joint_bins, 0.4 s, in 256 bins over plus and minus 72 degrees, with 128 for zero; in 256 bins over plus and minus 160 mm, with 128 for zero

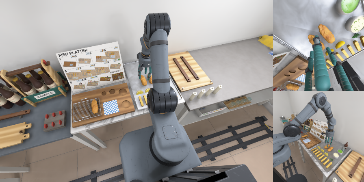R joints 6 3 44 103 -10 39 -21, 588 -82 69, -1 0 -100, 2 -100 0, 64. Torso joints 862. Base. Camera 8 148 803, 53 -15 -84, -27 -96 0

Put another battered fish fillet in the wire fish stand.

128 128 130 128 129 125 128 127 128 128 128 128
